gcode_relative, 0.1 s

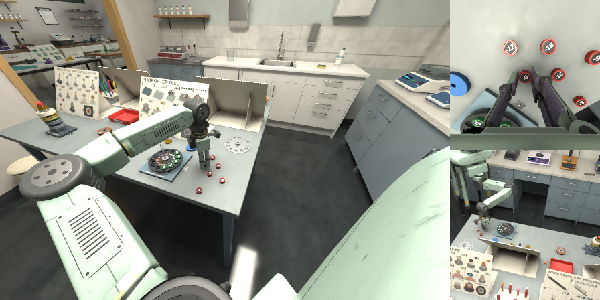R 673 -237 23, 0 0 -100, -99 16 0, 25. Base. Head -34 40. Camera 226 -48 492, 63 -43 -64, -56 -83 0

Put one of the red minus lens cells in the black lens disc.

G91 G1 X0.0 Y0.0 Z0.0 A0.0 B0.0 C0.0 S0.1
